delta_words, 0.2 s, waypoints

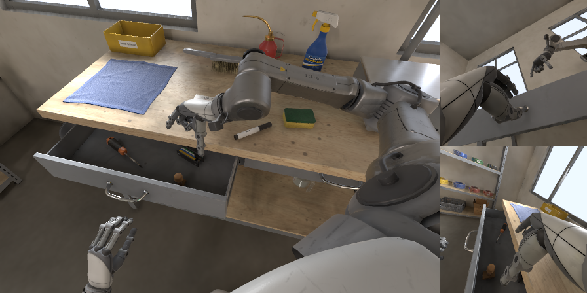R -97 435 401, -35 93 -9, -72 -21 66, 73, tips 9 -10 133, 16 111 134, 6 47 80, -11 43 72. L -252 616 228, 35 14 93, 14 97 -20, 32, tips 15 -26 134, 25 -75 135, 6 -75 135, -11 -75 131. Camera 669, 0 76 65, 100 0 0

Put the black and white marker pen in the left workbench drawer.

R right 33 up 9 away 16 tipnear 4 cw 3 tipright 1 close 13t501509501i500487501m500500500r500499500 L right 0 tipaway 0 open 1t500500500i500499501m500500500r500499500
